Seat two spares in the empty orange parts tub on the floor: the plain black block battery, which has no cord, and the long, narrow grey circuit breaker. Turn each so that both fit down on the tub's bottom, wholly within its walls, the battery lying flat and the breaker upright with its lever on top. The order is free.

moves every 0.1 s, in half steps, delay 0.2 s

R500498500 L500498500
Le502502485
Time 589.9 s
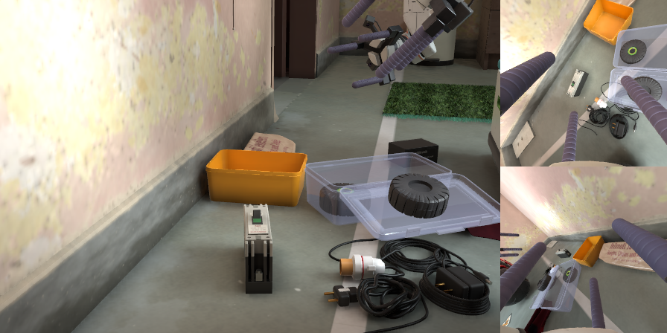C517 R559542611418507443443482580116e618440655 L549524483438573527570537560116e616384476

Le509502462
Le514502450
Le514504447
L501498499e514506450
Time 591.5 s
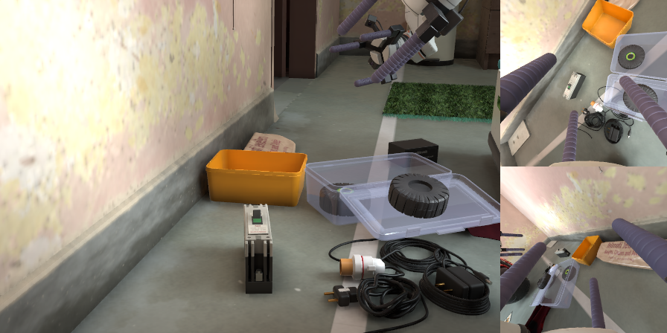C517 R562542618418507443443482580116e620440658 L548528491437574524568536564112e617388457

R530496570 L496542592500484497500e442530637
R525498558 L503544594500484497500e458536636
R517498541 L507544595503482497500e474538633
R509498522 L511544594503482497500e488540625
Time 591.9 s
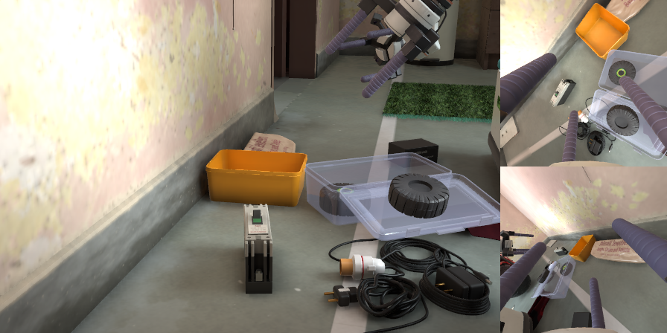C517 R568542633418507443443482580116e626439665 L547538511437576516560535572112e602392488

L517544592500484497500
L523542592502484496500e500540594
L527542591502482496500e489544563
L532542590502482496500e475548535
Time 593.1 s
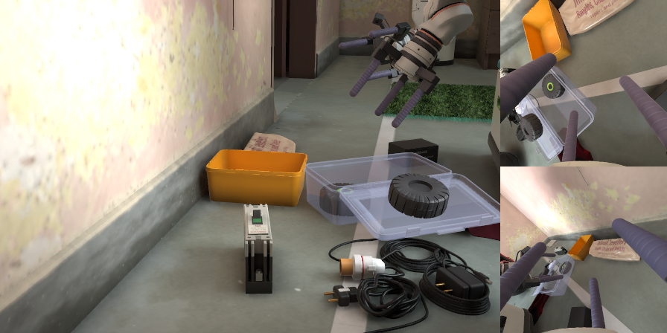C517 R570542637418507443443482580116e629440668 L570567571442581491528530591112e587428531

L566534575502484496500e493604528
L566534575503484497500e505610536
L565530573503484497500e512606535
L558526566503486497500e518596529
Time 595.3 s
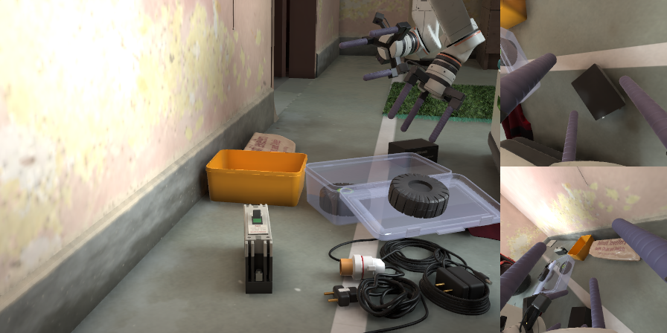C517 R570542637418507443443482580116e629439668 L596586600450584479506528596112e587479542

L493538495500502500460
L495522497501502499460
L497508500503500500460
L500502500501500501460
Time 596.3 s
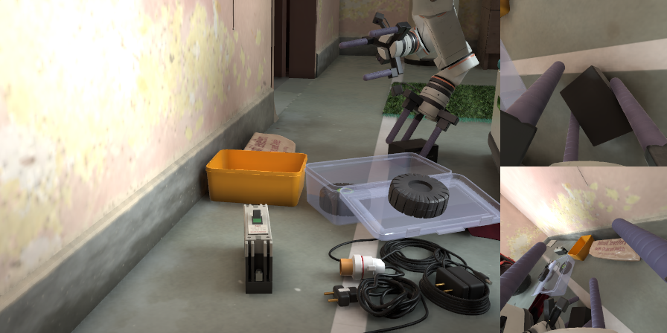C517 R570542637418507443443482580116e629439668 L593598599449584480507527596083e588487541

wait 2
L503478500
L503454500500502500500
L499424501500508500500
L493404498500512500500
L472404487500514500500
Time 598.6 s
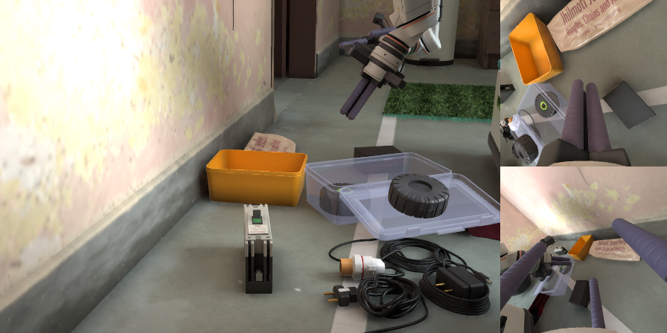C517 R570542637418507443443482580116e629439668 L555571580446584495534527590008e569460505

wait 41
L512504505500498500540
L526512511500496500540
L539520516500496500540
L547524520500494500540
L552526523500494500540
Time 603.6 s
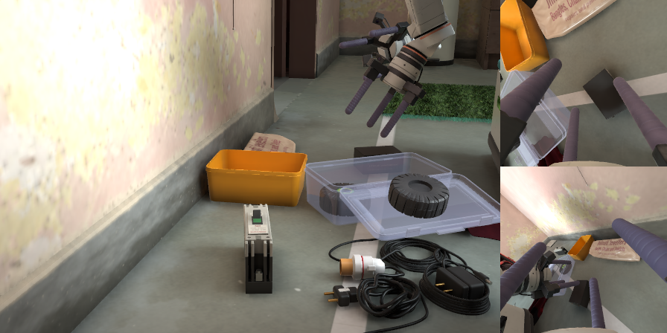C517 R570542637418507443443482580116e629439668 L569578586446584492529527592102e573467517

hold
hold
L489522499
L480548499
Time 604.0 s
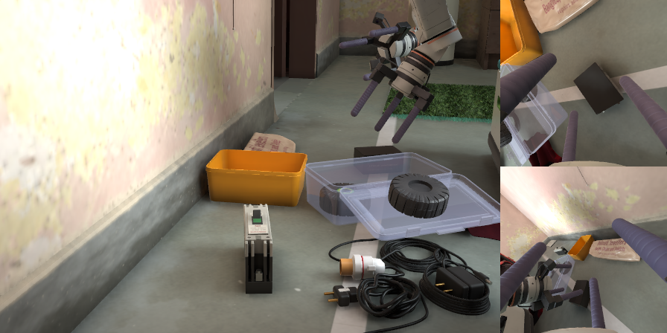C517 R570542637418507443443482580116e629439668 L573581588446584491528527592112e574470521

L479556497
L482548498
L485544498
L490538498501500501460
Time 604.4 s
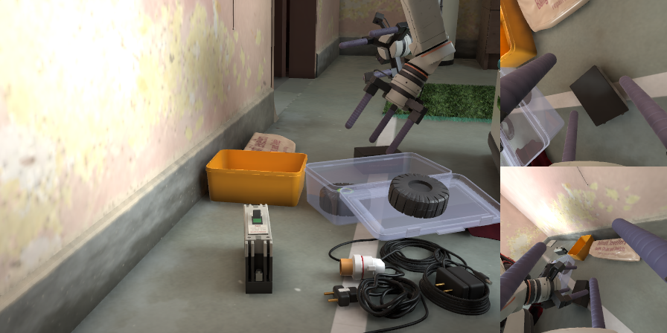C517 R570542637418507443443482580116e629439668 L570589587446584491528528592112e575476521

L496522498501500501460
L500508500501500499460
L499502501501500499460
L499500501500500500460
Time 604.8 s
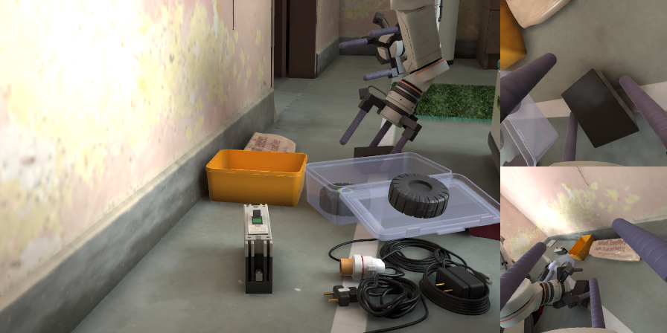C517 R570542637418507443443482580116e629439668 L568598587446584491527528592109e576482521

L500498500500500500490
L500498500500500500490
L500498500500500500490
hold
hold
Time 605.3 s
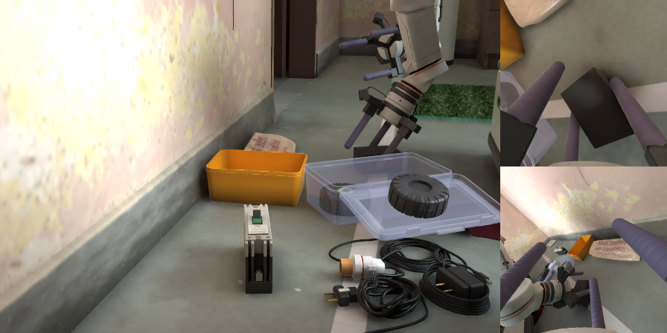C517 R570542637418507443443482580116e629439668 L568598587446584491527527592083e576482521

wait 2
L500486500
L500474500
L500464503
L501462501500500500500
L503474500
hold
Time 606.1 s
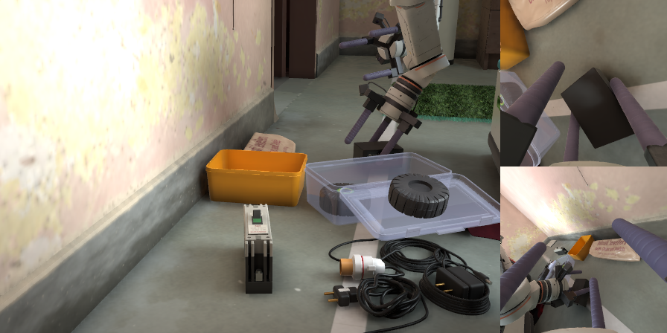C517 R570542637418507443443482580116e629439668 L567594587446584491528527592083e575480520

L500496500
hold
L501490499
L503472500
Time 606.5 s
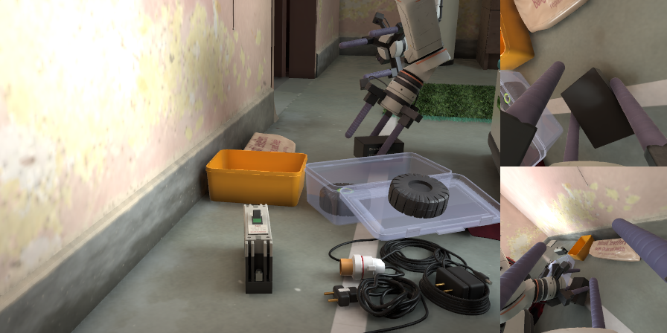C517 R570542637418507443443482580116e629439668 L568592587446584491527528592083e575478520

L503452500501502499500
L492428494501506499500
L474416486500510500500
L446428473499512499500
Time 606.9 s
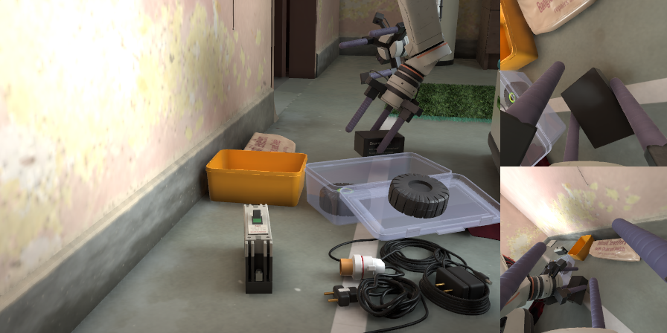C517 R570542637418507443443482580116e629439668 L568587587446584492528527592083e574474519

L426452459499514499500
L412472452500514500500
L408486451500512500500
L407490449500510500500
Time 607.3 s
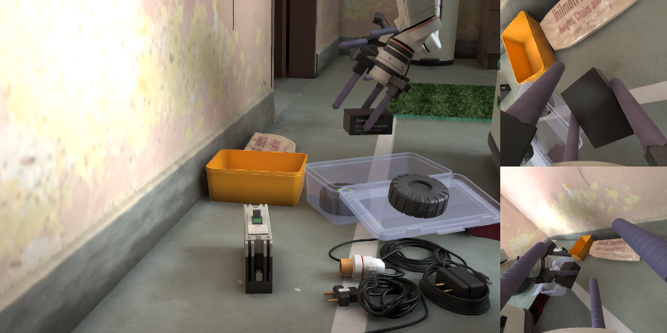C517 R570542637418507443443482580116e629439668 L557573581446584497537527589083e570462506

L407490449501510499500
L409492449501510499500
L407494449500510500500
L409498449500512500500
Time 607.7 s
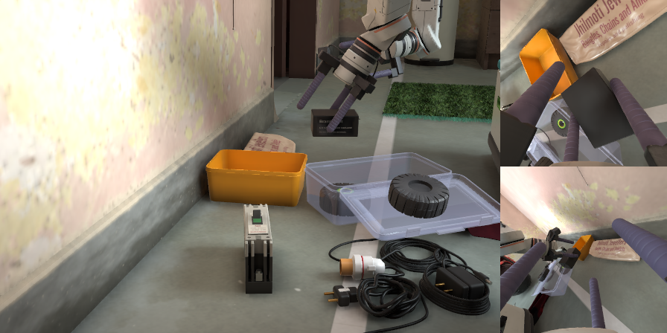C517 R570542637418507443443482580116e629439668 L536571570446584502545527585083e568460490

L409500449500512500500
L409502449500510500500
L412502452500510500500
L427502460501508499500
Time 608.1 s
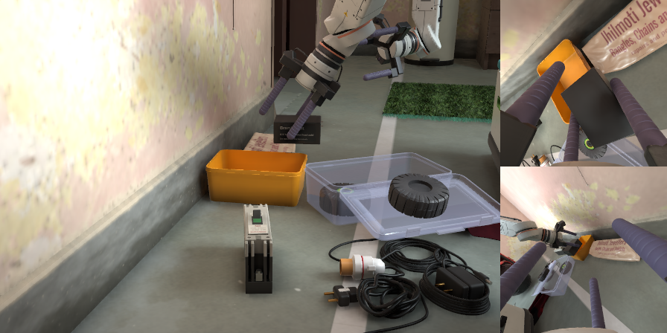C517 R570542637418507443443482580116e629439668 L515572559446584506552527581083e568461477

L447500470501506499500
L471496483500504500500
L489494494
hold
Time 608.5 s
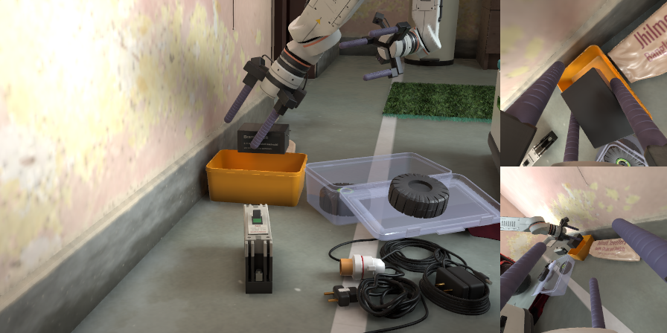C517 R570542637418507443443482580116e629439668 L498574550447584510557527578083e569464472

L503494500500500500500
hold
hold
hold
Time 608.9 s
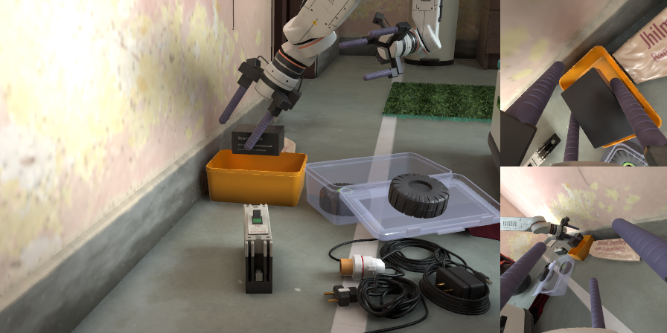C517 R570542637418507443443482580116e629439668 L497574550447584510558527577083e569464472

hold
hold
L503492500
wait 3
L503516500
L506538500
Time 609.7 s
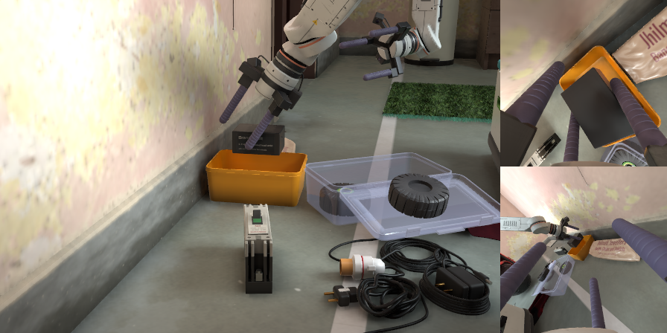C517 R570542637418507443443482580116e629439668 L497574550447584510558527577083e569464472

L504550499
L503552500
L503554500
L504550499
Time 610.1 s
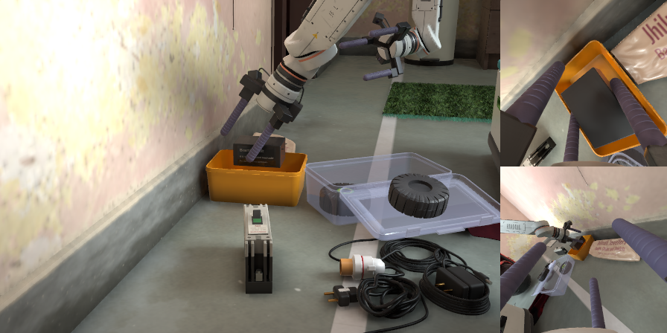C517 R570542637418507443443482580116e629439668 L497582550447584510557527577083e569470474

L501536499
L503524500
L503516500
L503514500
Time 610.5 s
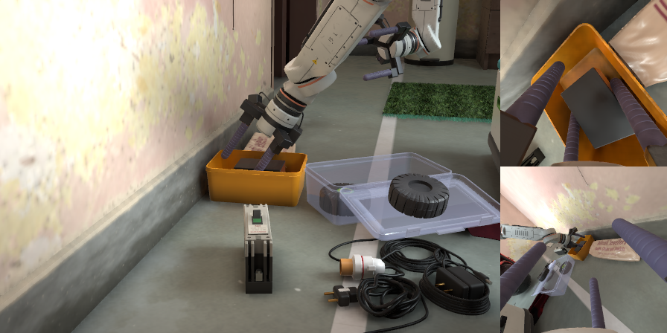C517 R570542637418507443443482580116e629439668 L497594550447584510557527577083e569478477

L501506499
hold
hold
L501506499500500500510
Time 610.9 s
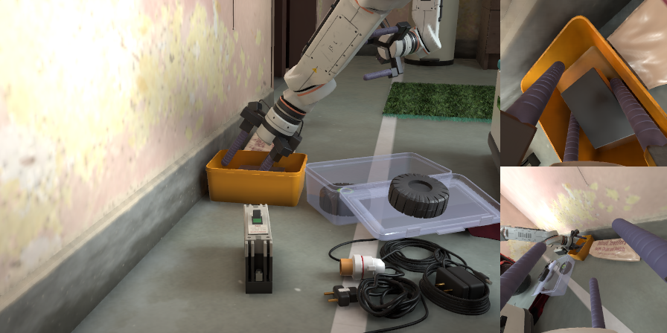C517 R570542637418507443443482580116e629439668 L497597550447584511558527577083e569480478

L501506499500500500506
hold
hold
hold
hold
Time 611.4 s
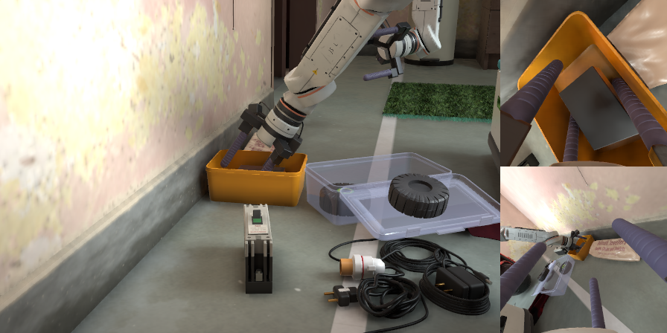C517 R570542637418507443443482580116e629439668 L497599550447584510558527577089e569481479

L501488499504494499500
L504472496511482498500
L502466493517474498500
L496474493519472497500
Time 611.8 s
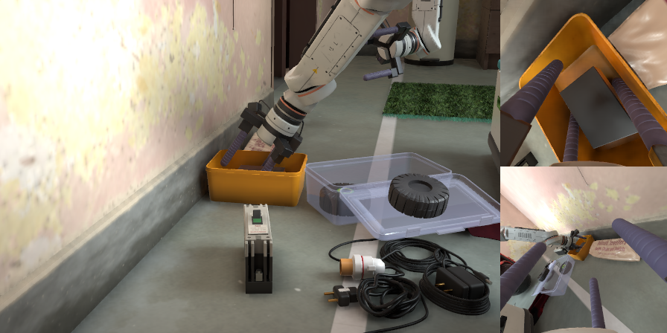C517 R570542637418507443443482580116e629439668 L498597550447584510555525580089e569481478

L493484493519470497500
L493490493519470497500
L493492493519470497500
L492492497520470496500
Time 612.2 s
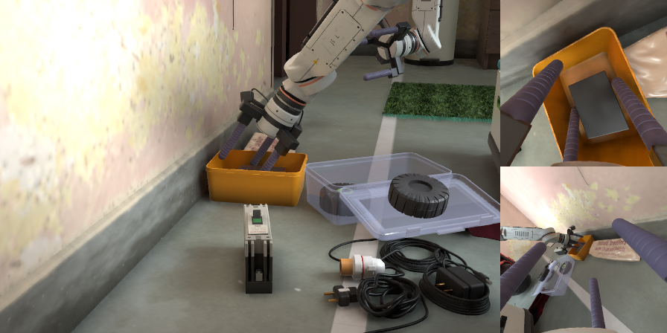C517 R570542637418507443443482580116e629439668 L497592548446584510535511593089e570480473

L493496501520472496500
L494496502520470498500
L496496501519470497500
L497496500519472497500
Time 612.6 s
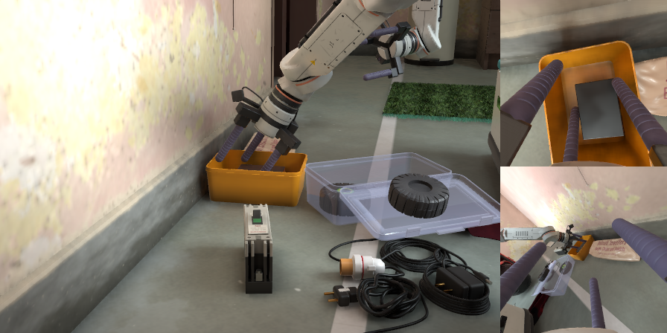C517 R570542637418507443443482580116e629439668 L495591547447584511513496599089e571482470

L497496500516476499500
L499496501511484498500
L500498503507490499500
hold
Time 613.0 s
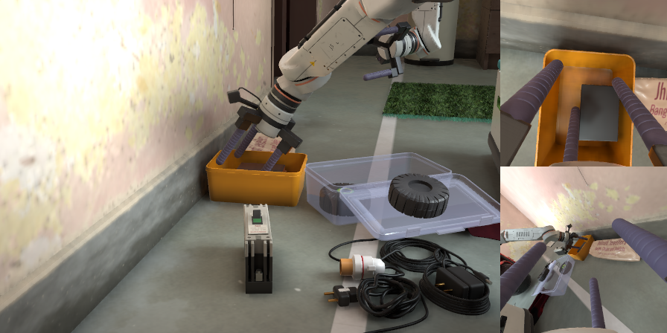C517 R570542637418507443443482580116e629439668 L494591547446584511493483598089e572485469

hold
hold
L507476499
L516454494
L520432490
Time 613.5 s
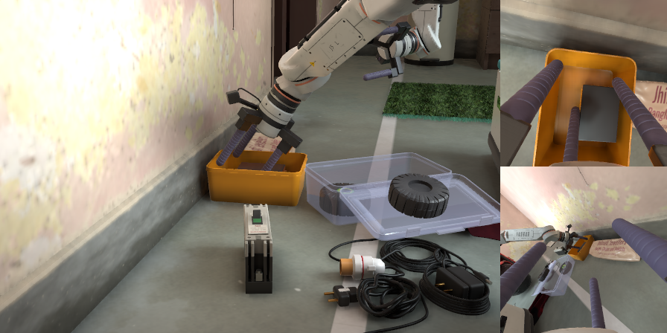C517 R570542637418507443443482580116e629439668 L494591547446584510490481598089e572486469

L525426486
L524430473497494497500
L520444456495488494500
L511466434491480492500
